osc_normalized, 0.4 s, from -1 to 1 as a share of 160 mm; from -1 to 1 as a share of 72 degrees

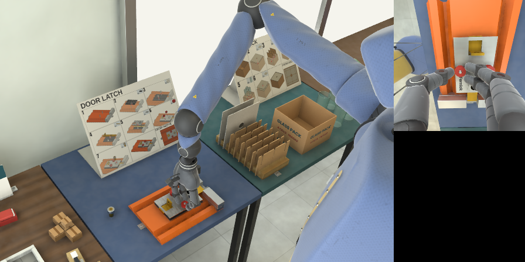R 605 -86 58, 0 -1 -100, 91 -41 0, 22, tips 0 -23 176, 15 21 178, -15 22 178. Base. Camera 73 862 1283, 37 -68 -64, -85 -52 7

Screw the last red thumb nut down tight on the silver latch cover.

[-0.004, 0.003, -0.018, 0.000, 0.000, 0.000, 0.71, 0.000, 0.000, 0.000, 0.000, -0.006, 0.000, 0.000, 0.000, 0.000, 0.000, 0.000, 0.000]
